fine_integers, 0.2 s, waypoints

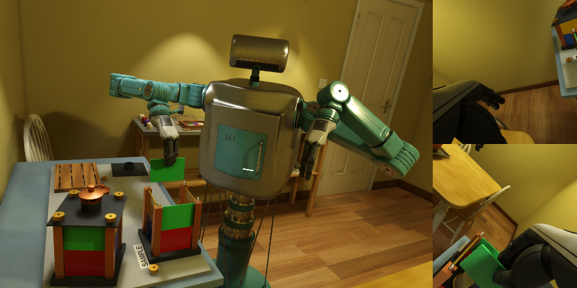R 475 -105 1045, 5 6 -100, 64 76 8, 0, tips 15 39 124, 23 53 125, 7 51 125. L 379 285 1100, 0 0 -100, -100 0 0, 96, tips 15 12 123, 21 -106 124, 4 -106 125. Base. Camera 1226 361 1384, -88 -37 -29, -42 90 11
47523,-10537,104465,10632,29245,1147,0,1469,3914,12376,2278,5283,12455,719,5111,12486,37893,28523,109999,22204,-22213,-12,9600,1515,1198,12310,2121,-10567,12424,411,-10621,12529,0,0,0

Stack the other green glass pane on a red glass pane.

47504,-10591,104378,10391,29338,1227,0,1444,5480,11774,2141,4607,12192,523,4304,12050,37912,28533,109974,22202,-22211,-11,9600,1515,1198,12309,2121,-10567,12424,411,-10621,12529,4,3,4
